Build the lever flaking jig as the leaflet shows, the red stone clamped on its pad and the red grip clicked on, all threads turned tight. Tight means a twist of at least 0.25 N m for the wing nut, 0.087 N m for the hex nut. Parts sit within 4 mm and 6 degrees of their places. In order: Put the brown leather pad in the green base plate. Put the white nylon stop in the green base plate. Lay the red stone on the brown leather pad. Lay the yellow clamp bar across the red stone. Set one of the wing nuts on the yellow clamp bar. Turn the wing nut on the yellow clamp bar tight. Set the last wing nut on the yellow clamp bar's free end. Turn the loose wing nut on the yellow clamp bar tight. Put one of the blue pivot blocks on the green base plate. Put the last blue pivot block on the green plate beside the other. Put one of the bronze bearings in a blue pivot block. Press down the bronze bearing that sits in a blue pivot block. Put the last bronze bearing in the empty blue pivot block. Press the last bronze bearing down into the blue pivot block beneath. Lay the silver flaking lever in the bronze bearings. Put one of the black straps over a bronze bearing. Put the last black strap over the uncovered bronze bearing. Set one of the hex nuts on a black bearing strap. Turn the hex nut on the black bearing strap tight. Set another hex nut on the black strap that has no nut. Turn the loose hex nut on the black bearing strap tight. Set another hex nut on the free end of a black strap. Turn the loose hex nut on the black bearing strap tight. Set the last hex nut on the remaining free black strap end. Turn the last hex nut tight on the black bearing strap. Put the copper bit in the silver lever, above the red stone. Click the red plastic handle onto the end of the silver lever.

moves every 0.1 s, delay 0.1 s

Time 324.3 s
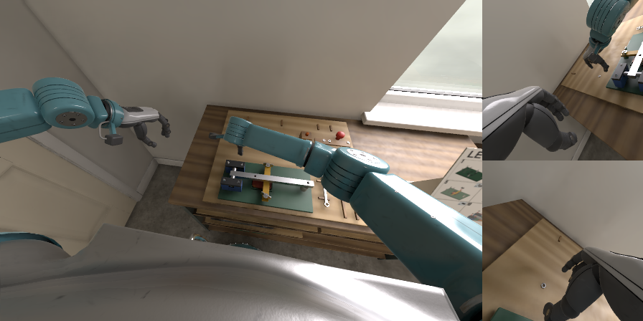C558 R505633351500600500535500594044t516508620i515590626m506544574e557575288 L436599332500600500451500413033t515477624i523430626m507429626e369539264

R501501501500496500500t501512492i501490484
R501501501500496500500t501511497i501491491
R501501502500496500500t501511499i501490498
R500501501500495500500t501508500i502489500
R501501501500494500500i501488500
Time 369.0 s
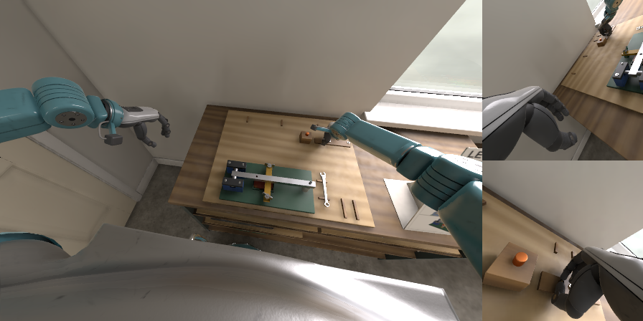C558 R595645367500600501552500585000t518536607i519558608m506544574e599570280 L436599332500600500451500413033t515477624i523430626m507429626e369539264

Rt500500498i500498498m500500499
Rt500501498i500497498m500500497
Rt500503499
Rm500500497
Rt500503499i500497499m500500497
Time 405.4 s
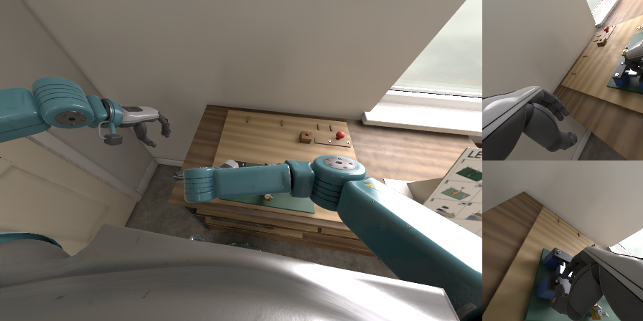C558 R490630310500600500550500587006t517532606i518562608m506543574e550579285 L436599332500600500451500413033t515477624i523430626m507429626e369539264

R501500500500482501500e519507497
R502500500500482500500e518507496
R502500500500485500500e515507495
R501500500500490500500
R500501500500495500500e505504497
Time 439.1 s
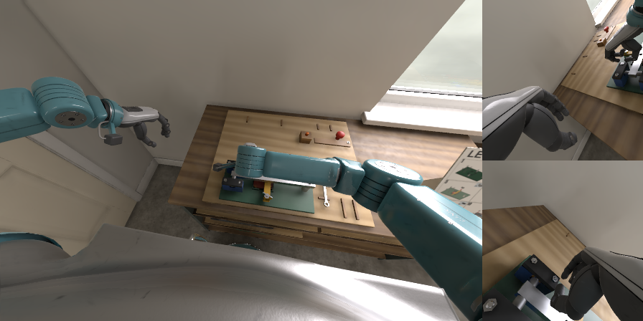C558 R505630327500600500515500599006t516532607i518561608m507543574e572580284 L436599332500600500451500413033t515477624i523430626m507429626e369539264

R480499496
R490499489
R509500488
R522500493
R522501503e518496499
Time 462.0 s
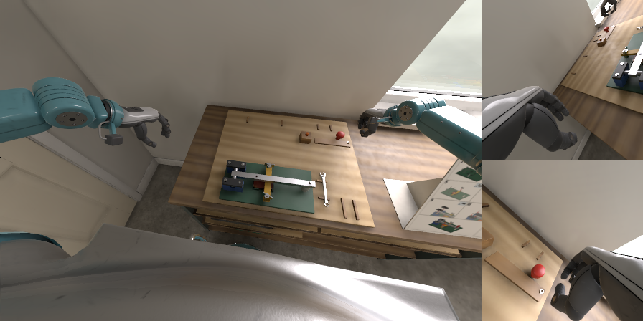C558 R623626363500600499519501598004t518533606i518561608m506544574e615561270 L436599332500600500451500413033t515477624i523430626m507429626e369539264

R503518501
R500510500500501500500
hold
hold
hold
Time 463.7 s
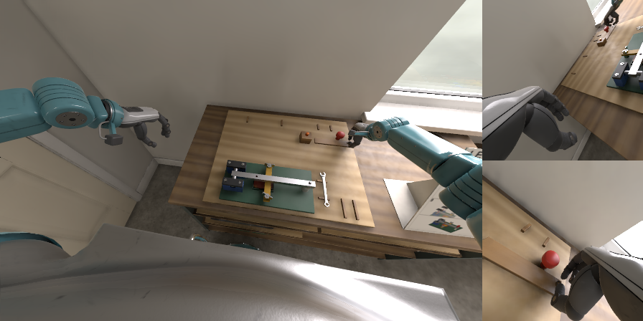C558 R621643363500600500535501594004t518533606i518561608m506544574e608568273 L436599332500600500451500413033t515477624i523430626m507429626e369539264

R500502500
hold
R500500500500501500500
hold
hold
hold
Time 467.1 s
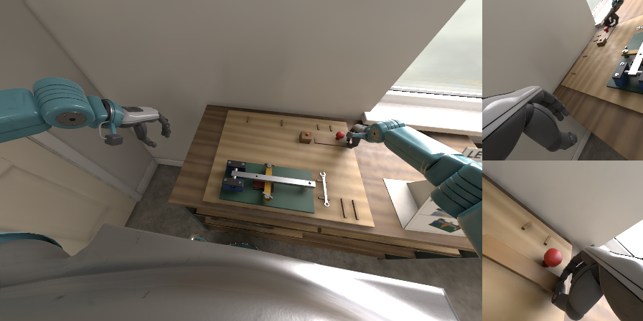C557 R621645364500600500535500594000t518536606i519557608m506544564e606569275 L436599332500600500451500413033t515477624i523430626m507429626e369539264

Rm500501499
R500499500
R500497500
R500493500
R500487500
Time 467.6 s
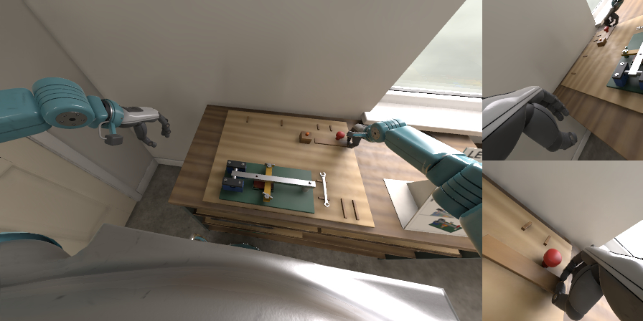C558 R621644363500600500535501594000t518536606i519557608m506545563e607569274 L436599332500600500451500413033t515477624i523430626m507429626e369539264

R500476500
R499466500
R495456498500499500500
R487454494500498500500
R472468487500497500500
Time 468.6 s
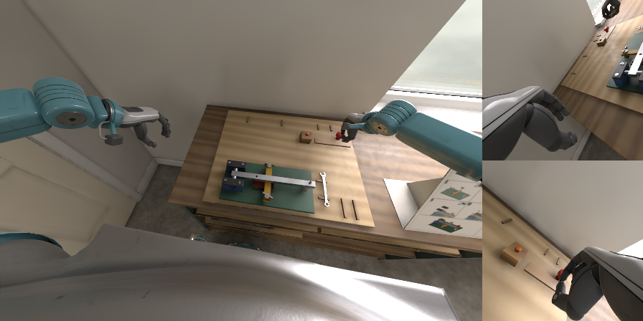C558 R594622351500600500525500597000t518536606i519557608m506545563e621560263 L436599332500600500451500413033t515477624i523430626m507429626e369539264

R448500477499494500500
R448501476499494501500
R448500477500494501500e493506507
R448500477500494500500e490506510
R449500477500494500500
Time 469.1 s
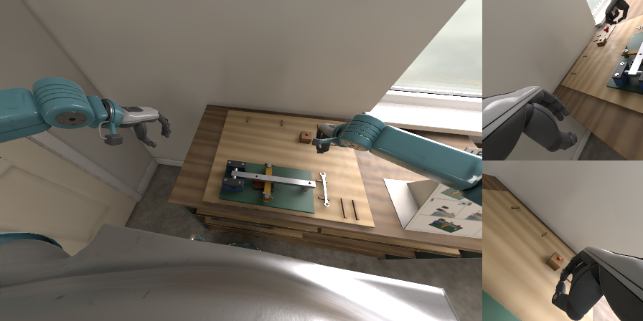C558 R567622339500600500514500599000t518536606i519557608m506545563e617564265 L436599332500600500451500413033t515477624i523430626m507429626e369539264

R449501477499494500500
R449501477499494500500
R448500477500494500500
R448500476500494500500e475511518
R449500476499494500500e472510519
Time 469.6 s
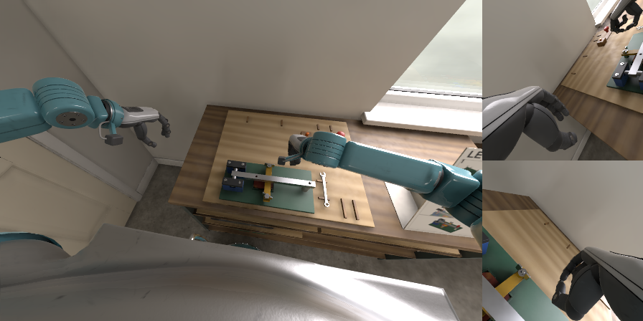C558 R539622326501600500504500600000t518536606i519557608m506545563e606570273 L436599332500600500451500413033t515477624i523430626m507429626e369539264

R449500477499494500500e468511518
R448501477500494501500e465513517
R448500477500494501500
R450500477500494500500
R453502479500495500500
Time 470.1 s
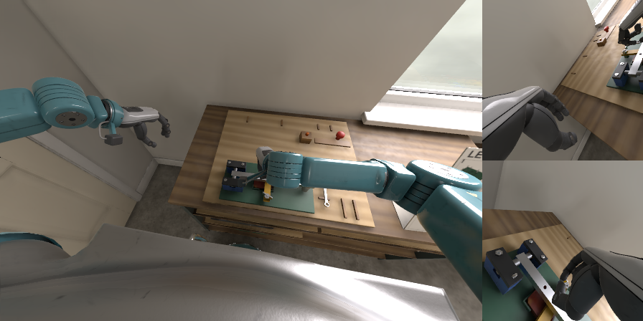C558 R512622314500600500493500600000t518536606i519557608m506545563e588577281 L436599332500600500451500413033t515477624i523430626m507429626e369539264

R460504482500496500500t502506498
R474508488500497500500
R487510494e489503501
R495506498
hold
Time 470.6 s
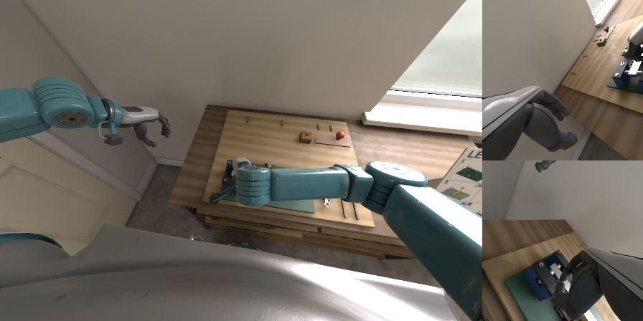C558 R500625308500600500489500599000t519536606i519556608m506545563e577580283 L436599332500600500451500413033t515477624i523430626m507429626e369539264

R500500500t500505497i501495498
Rt499503498
Rt498499502i499500503m500499512
Rt498502502i499499502
hold
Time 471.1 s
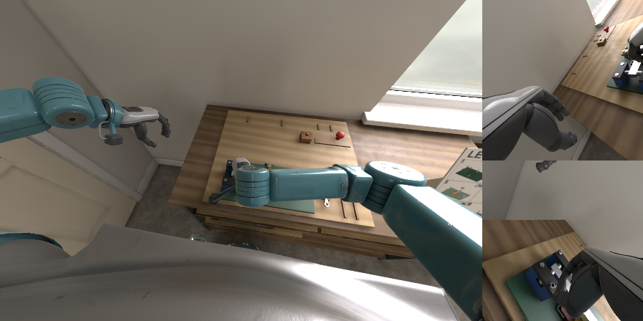C558 R500626308500600500489500599000t518539606i519552608m507543572e576580283 L436599332500600500451500413033t515477624i523430626m507429626e369539264

Rt500501500i500500499m500500502
R500500500500498500500t500499500i500501500
R500500500500496500500t500496500i499505500
R500499501500492500500t500494500i499507500
R500499501500488500500t500494500i499507500
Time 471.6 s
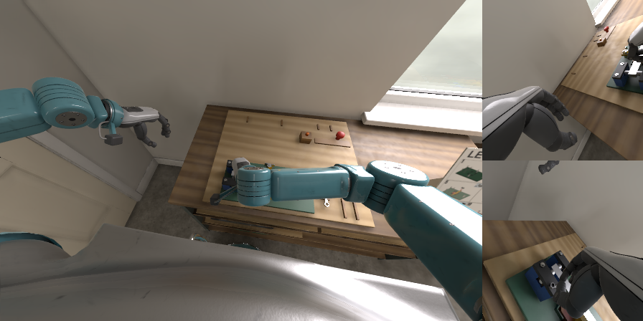C558 R500625308500600500483500598000t517537607i518557608m507543574e578579283 L436599332500600500451500413033t515477624i523430626m507429626e369539264

R500499501500485500500
R500498501500483500500
R500498501500482500500
R500498501500481500500e515486503
R500498502500481501500
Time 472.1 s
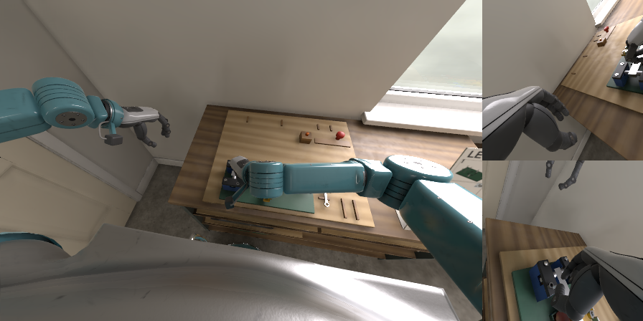C558 R500625309501600501453500588004t517533607i518561608m507543574e585574284 L436599332500600500451500413033t515477624i523430626m507429626e369539264

R500498502499482501500
R500499501499482500500
R500498501500482500500
R500499502500482500500
R500499502500481500500
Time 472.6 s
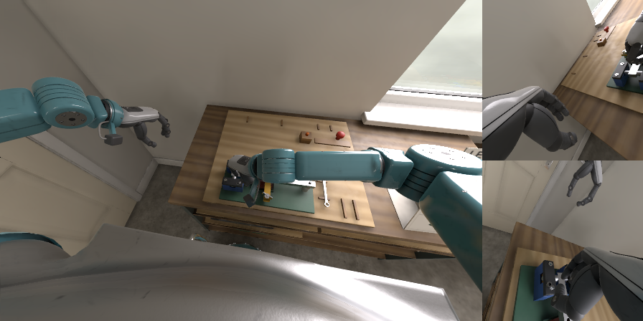C558 R500624310500600500427500568004t517533607i518561608m507543574e590568285 L436599332500600500451500413033t515477624i523430626m507429626e369539264

R500498501500483500500
R500498502500485500500e503484505
R500499501500488501500
R500499501499492501500
hold
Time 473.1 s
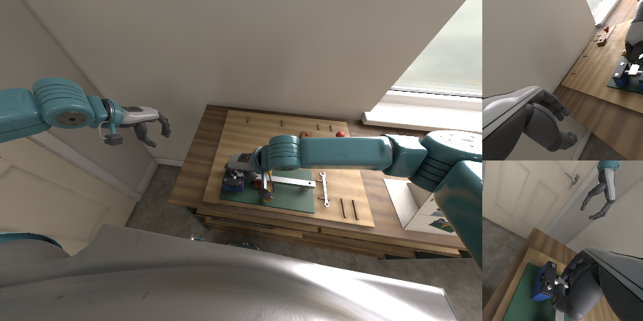C558 R500623310499600500412500548004t517533607i518561608m507543574e592561287 L436599332500600500451500413033t515477624i523430626m507429626e369539264

hold
hold
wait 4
R498503497500499499500
R497507494501498499500
R496511492
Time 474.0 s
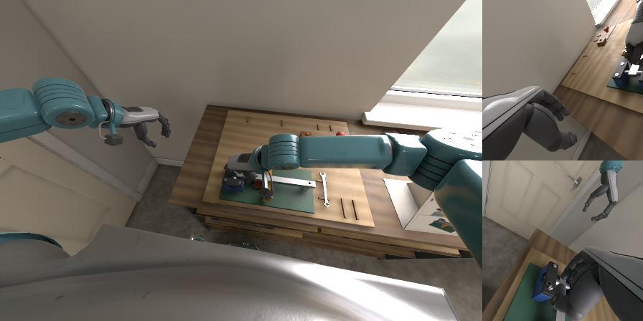C558 R499624309500600500411500546004t517533607i518561608m507543574e591562287 L436599332500600500451500413033t515477624i523430626m507429626e369539264

R496513492500498500500
R497513494
R499510498
R500506500
R500502500
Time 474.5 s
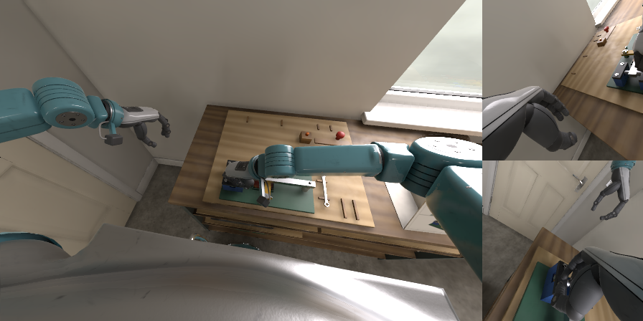C558 R498630307500600500410500544004t517533607i518561608m507543574e590566286 L436599332500600500451500413033t515477624i523430626m507429626e369539264

hold
hold
R500501500
R500503500
R500505500
hold
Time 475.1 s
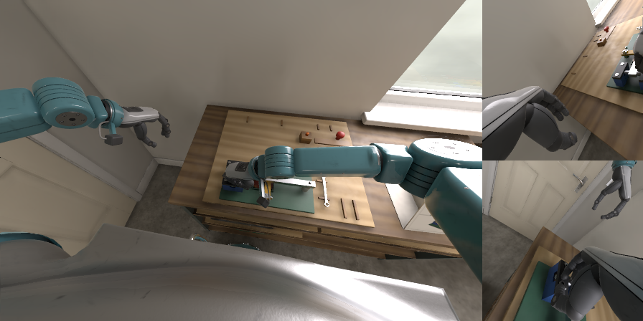C558 R498631307500600500410500544004t517533607i518561608m507543574e590566286 L436599332500600500451500413033t515477624i523430626m507429626e369539264

R500500500
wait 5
Rt500502500i500499500
Rt500505500i500495500
hold
Ri500495500
Rt500498499i500499499
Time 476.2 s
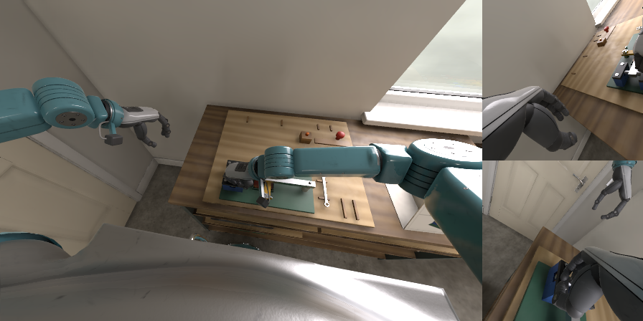C558 R498630307500600500410500544000t517536607i518557608m507543574e590566286 L436599332500600500451500413033t515477624i523430626m507429626e369539264

R501501500t501501498i501497498m500500499
Rm500500497
Rt501503498i501497499
Rt500504498i500496498m500500497
R500501500m500500497
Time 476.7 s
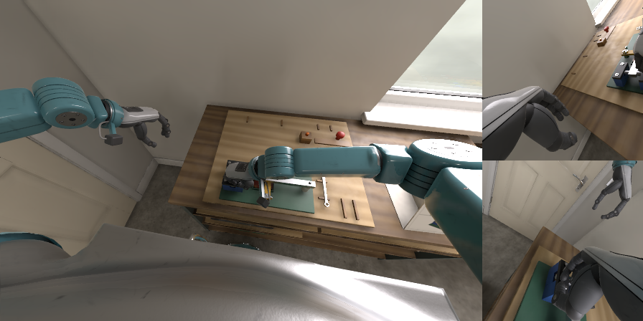C558 R498631307500600500410500544000t518535606i519557608m507543571e590566286 L436599332500600500451500413033t515477624i523430626m507429626e369539264

Rt500505498i500495498m500500497
Ri501495498m500500497
Rt501506497i501494497m500500497
Rm500500497
hold
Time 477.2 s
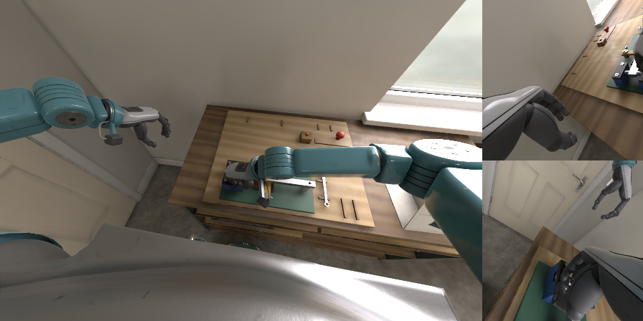C558 R498631307500600500410500544000t518535606i519556607m507543565e590566286 L436599332500600500451500413033t515477624i523430626m507429626e369539264

Rm500501498
R500500500
hold
Rm500501499
R500499500
R500497500
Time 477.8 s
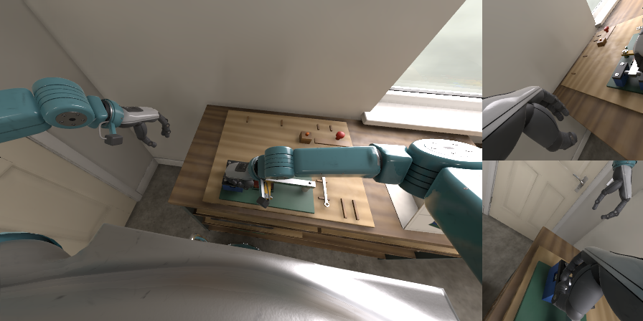C558 R498631307500600500410500544000t518535606i519556608m507545563e590566286 L436599332500600500451500413033t515477624i523430626m507429626e369539264

R500494500
R500493500500501500500
R501494501500504500500
R501496501500508500500
R502497501500512500500
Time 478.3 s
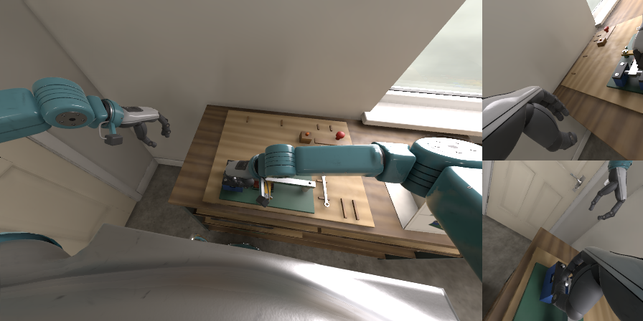C558 R498628307500600500413500550000t518535606i519556608m507545563e590566286 L436599332500600500451500413033t515477624i523430626m507429626e369539264

R502498502500516500500
R503499503500518500500
R502498503500519500500
R502498502501517500500
R502499501501515500500
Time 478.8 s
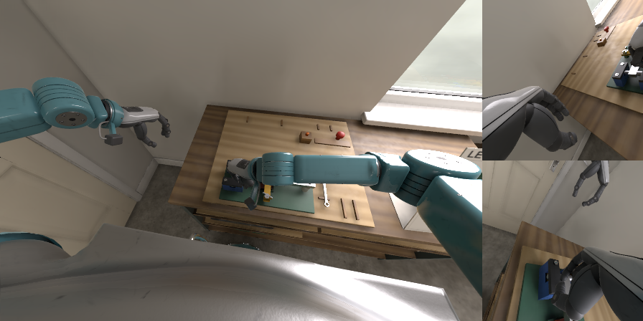C558 R499627308500600500431500572000t518535606i519556608m507545563e590571284 L436599332500600500451500413033t515477624i523430626m507429626e369539264

R502499501500510500500
R501499501500506499500
hold
hold
hold
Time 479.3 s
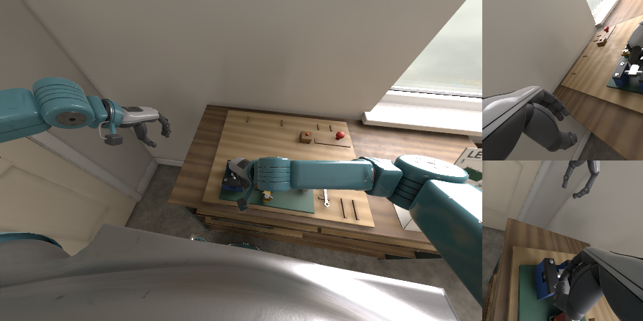C558 R500626308501600500441500581000t518535606i519556608m507545563e588574283 L436599332500600500451500413033t515477624i523430626m507429626e369539264

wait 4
R500501500
R499503500e500499501
R498505499500500501500e499500500
R498506499
R499506499
R500506499
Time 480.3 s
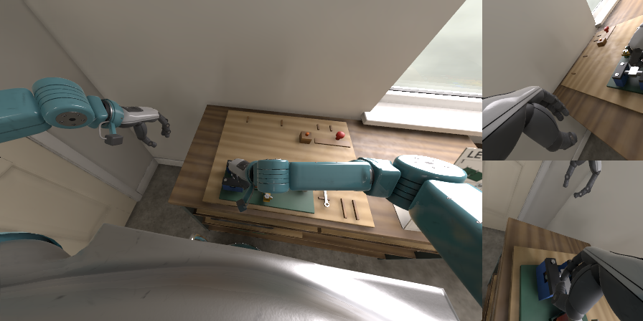C558 R499629308500600500441500581000t518535606i519556608m507545563e587575283 L436599332500600500451500413033t515477624i523430626m507429626e369539264

R500505500
hold
R500500500
hold
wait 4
R500500500500508500500
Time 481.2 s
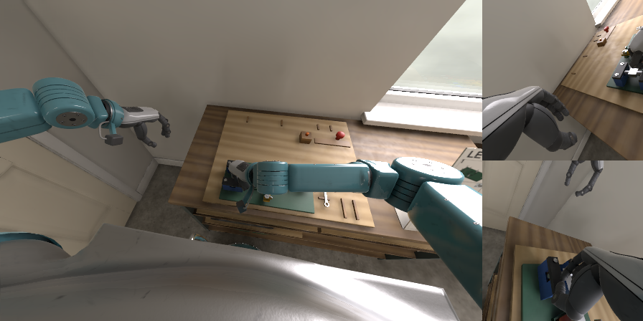C558 R499630308500600500441500580000t518536606i519556608m507545563e587576282 L436599332500600500451500413033t515477624i523430626m507429626e369539264

R501500500500516500500
R501500500500519500500
R501501500500519500500
R501501500500519500500
R501501500500519500500e485508499
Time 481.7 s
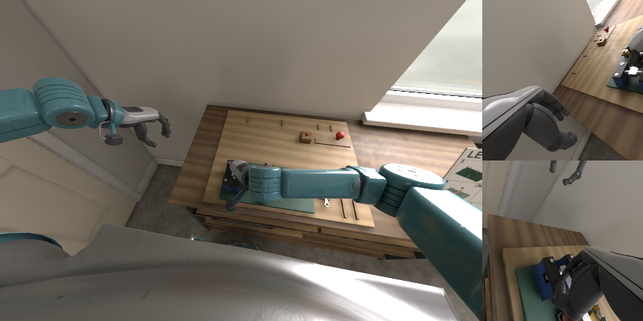C558 R499630308500600500462500593000t518536606i519557608m507545563e583581281 L436599332500600500451500413033t515477624i523430626m507429626e369539264

R501501500500517500500t499505498i501493496m500500499
R501500500500514500500
R501500500500509500500
R501499500
R501498500
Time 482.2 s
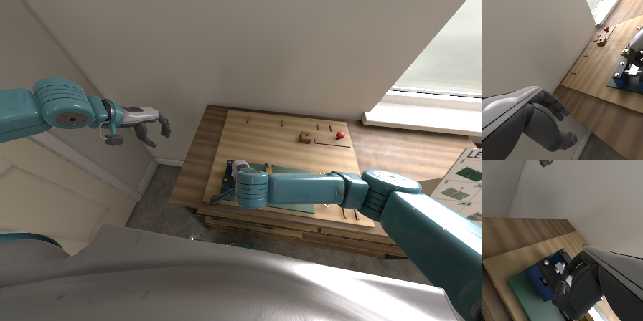C558 R499630308500600500489500599000t517536606i519556608m507545562e576584280 L436599332500600500451500413033t515477624i523430626m507429626e369539264

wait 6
Rt500503499i501497498
Rt500500499i500499500
Rt500499500i500501500
Rt500498500i500502500
R500499500t500497501i500503500
Rt500497500i499504500m500499503
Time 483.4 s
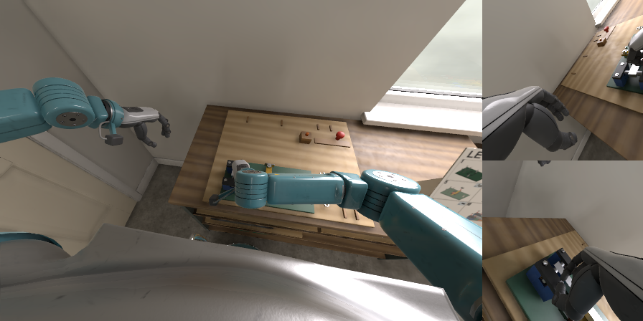C558 R500629308500600500489500599001t517535606i519557608m507545562e576584280 L436599332500600500451500413033t515477624i523430626m507429626e369539264

Rm500498507
Rm500498508
Ri500501500m500499507
R500500500500501500500m500501505
R502500499499504500500m500500502
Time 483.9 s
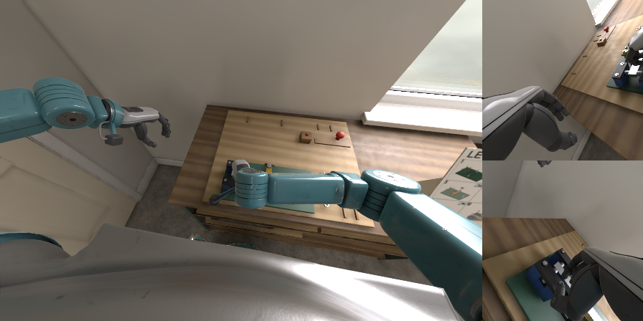C558 R500629309500600500489500599005t517532606i518562608m507543571e576584280 L436599332500600500451500413033t515477624i523430626m507429626e369539264

R504500499499507500500m499501502
R506500499500511500500
R507500498500514500500
R507500498500514500500m500500501
R505500499500510499500
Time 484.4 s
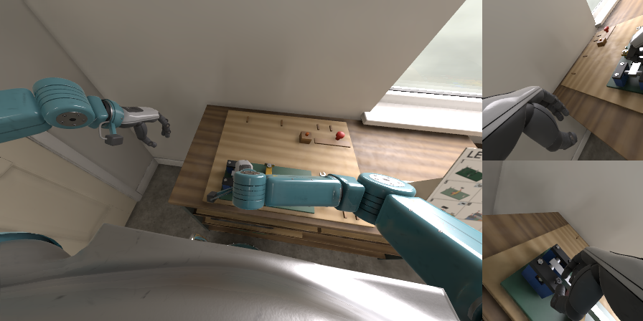C558 R502629308500600499505501600006t517532606i518562608m506544574e574586279 L436599332500600500451500413033t515477624i523430626m507429626e369539264

R503501499500506499500
hold
hold
hold
hold
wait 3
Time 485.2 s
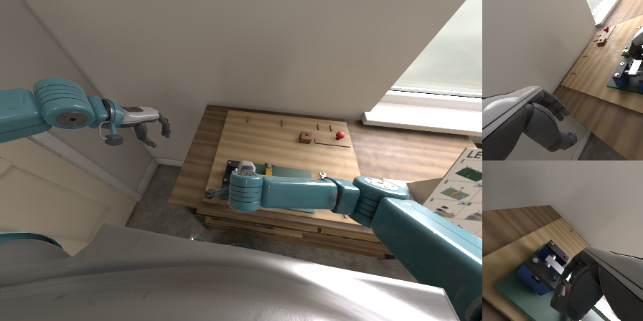C558 R504629308501600500515500599005t517532606i518562608m506543574e573588278 L436599332500600500451500413033t515477624i523430626m507429626e369539264

R501500505
R500501509501500501500
R490501509e491497505
R479500504e480498506
R479499495e481501502
R486500487t508500501e490504498
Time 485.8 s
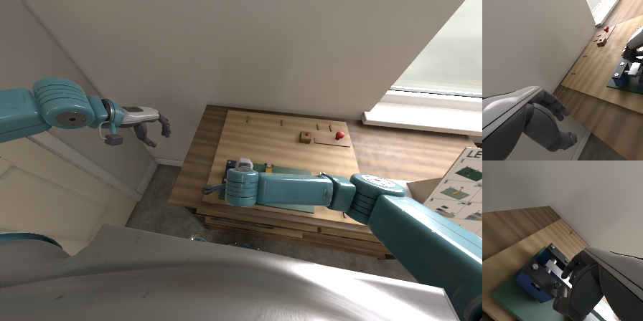C557 R500629310501600500515500599005t509532606i518562608m506543574e568587280 L436599332500600500451500413033t515477624i523430626m507429626e369539265

R503500488t508501500e505503496
R521500493t502501500e520501496
R522500504e519497499
R510500512t499500500i500498499
R490500513
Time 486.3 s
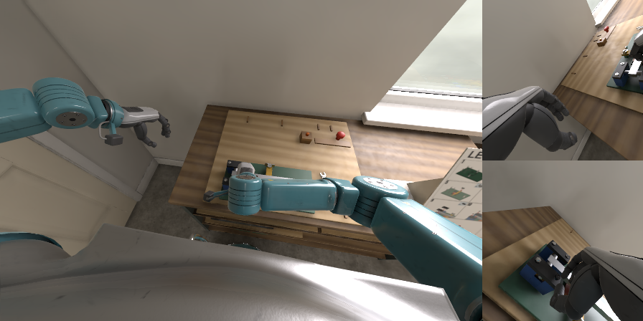C557 R503629308500600501515499599005t518532607i518562608m506543574e573587279 L436599332500600500451500413033t515477624i523430626m507429626e369539264

R477501507
R480500496
R491500489t504503498
R509500487
R522500493t501500500
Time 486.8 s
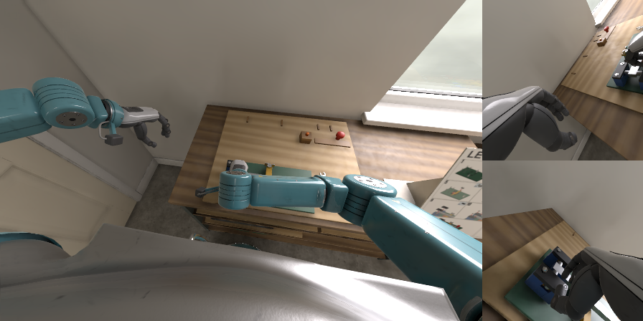C558 R498630308500600500515500599006t517532607i518562608m506543574e567588279 L436599332500600500451500413033t515477624i523430626m507429626e370539264

R520501504e519496500
R508500512e507493504
R490500513
R478500507
R480499496
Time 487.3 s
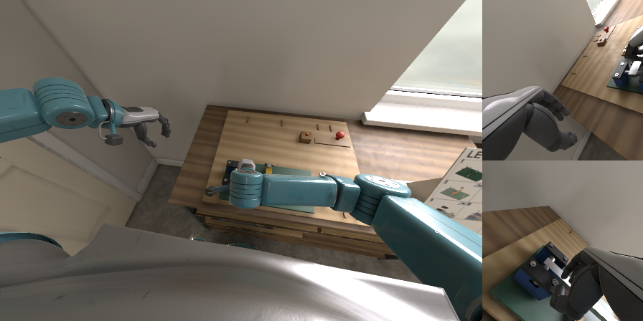C558 R503630310500600500515500599006t516531607i518562608m506543574e572587279 L436599332500600500451500413033t515477624i523430626m507429626e369539264

R489500489t505502498
R508501488t501501499
R522500493
R521501504e519496500
R508500512
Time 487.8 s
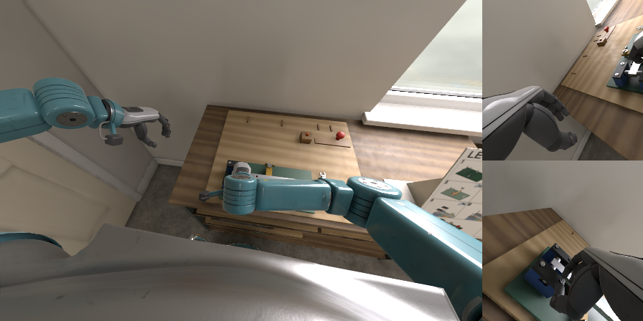C558 R503630307500600500515500599006t518532606i518562608m506543574e573588278 L436599332500600500451500413033t515477624i523430626m507429626e369539264

R490500513
R478500507
R479499496
R487499489500500501500
R508501488
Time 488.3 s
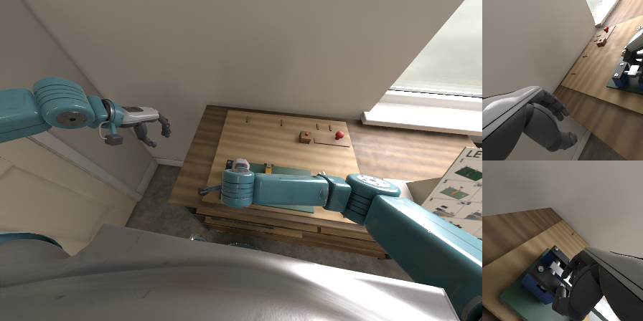C557 R498629310499600501515500599006t516531607i518562608m506543574e567587280 L436599332500600501451500413033t515477624i523430626m507429626e369539265

R522500493e521499497
R521501504e519495501
R508500512
R490500513
R478500507
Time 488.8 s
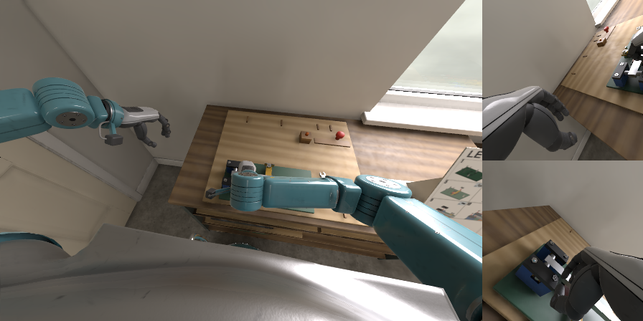C558 R503630310500600500515500599006t518532606i518562608m506543574e572587279 L436599332500600500451500413033t515477624i523430626m507429626e369539264

R480499496
R489500489
R508501488
R522500493
R521501504e519495500
